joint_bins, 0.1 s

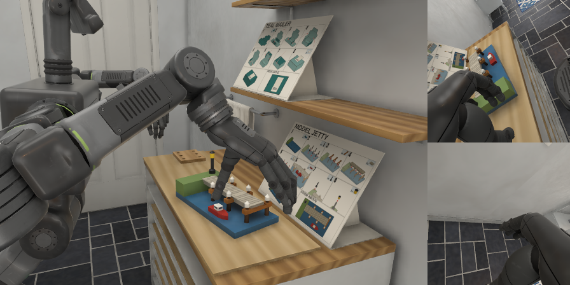R joints 115 87 -85 123 -107 92 -123, 398 -422 1054, 0 0 -100, 91 -42 0, 96, tips 15 -12 123, 21 106 124, 4 106 125, -13 107 122, -28 104 102. L joints 79 113 -69 131 128 -66 -53, 250 350 973, 0 0 -100, -41 91 0, 42, tips 15 -18 124, 24 -75 126, 6 -75 125, -10 -41 66, -21 -39 59. Torso joints 246. Base. Camera 242 -919 1295, 18 95 -27, 98 -18 0

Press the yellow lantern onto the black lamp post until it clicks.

done
